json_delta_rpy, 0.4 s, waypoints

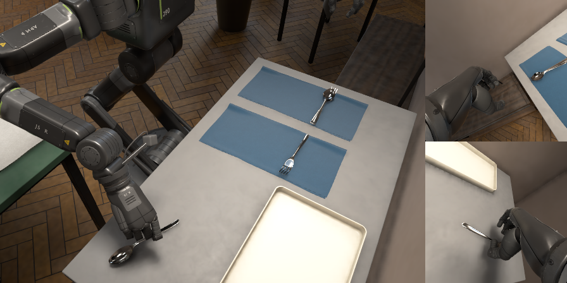R 350 -561 61, 0 0 -100, 92 -40 0, 20, tips 16 22 106, 17 71 108, 6 44 74, -10 40 66, -22 39 60. L 527 299 246, 0 0 -100, -100 6 0, 39, tips 15 -20 124, 21 -74 125, 4 -75 125, -12 -75 122, -27 -77 109. Base. Camera 640 -800 767, -30 58 -75, 88 48 1

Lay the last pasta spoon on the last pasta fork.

{"right": {"position": {"x": -19.1, "y": -34.3, "z": -23.7}, "rotation": {"roll": -0.2, "pitch": 0.4, "yaw": -0.9}, "thumb": {"thumb_x": 0.1, "thumb_y": -0.6, "thumb_z": 0.1}, "index": {"index_x": -0.4, "index_y": 0.0, "index_z": -0.1}, "middle": {"middle_x": 0.0, "middle_y": -0.2, "middle_z": -0.2}, "ring": {"ring_x": 0.0, "ring_y": 0.1, "ring_z": 0.0}, "little": {"little_x": 0.6, "little_y": 0.7, "little_z": -0.8}}, "left": {"position": {"x": 0.1, "y": 0.1, "z": -0.8}, "thumb": {"thumb_x": -0.7, "thumb_y": 0.2, "thumb_z": -0.1}, "index": {"index_x": 0.0, "index_y": -0.3, "index_z": 0.2}, "middle": {"middle_x": 0.0, "middle_y": 0.4, "middle_z": 0.1}, "little": {"little_x": 0.1, "little_y": 0.2, "little_z": 0.0}}, "base": {"forward": 0.1, "left": -0.9, "turn_left": 0.0}}
